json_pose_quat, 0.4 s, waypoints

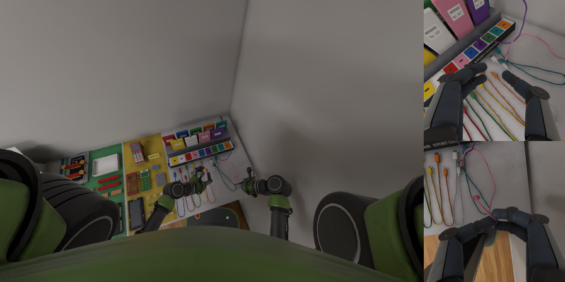R 294 -154 140, 37 12 -92, 30 -95 0, 0, tips 0 -5 129, 12 5 130, -12 7 131. L 346 54 113, 74 -26 -62, -47 -86 -21, 25, tips 0 22 145, 12 -21 146, -12 -20 146. Base. Head 3 62. Camera 94 4 953, 47 2 -88, 5 -100 0
{"right": {"position": [0.294, -0.154, 0.140], "rotation": [0.030, -0.968, -0.150, -0.197], "gripper": 0.000, "thumb": [0.000, -0.005, 0.129], "index": [0.012, 0.005, 0.130], "middle": [-0.012, 0.007, 0.131]}, "left": {"position": [0.346, 0.054, 0.113], "rotation": [0.015, 0.859, -0.266, 0.437], "gripper": 0.025, "thumb": [0.000, 0.022, 0.145], "index": [0.012, -0.021, 0.146], "middle": [-0.012, -0.020, 0.146]}, "base": [0.000, 0.000, 0.000], "head": [0.049, 1.080]}

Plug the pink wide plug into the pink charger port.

{"right": {"position": [0.336, -0.150, 0.103], "rotation": [0.013, -0.985, -0.089, -0.150], "thumb": [0.000, -0.002, 0.128], "index": [0.012, 0.003, 0.129], "middle": [-0.012, 0.003, 0.129]}, "left": {"gripper": 0.026, "index": [0.012, -0.021, 0.147], "middle": [-0.012, -0.021, 0.147]}, "head": [0.048, 1.079]}
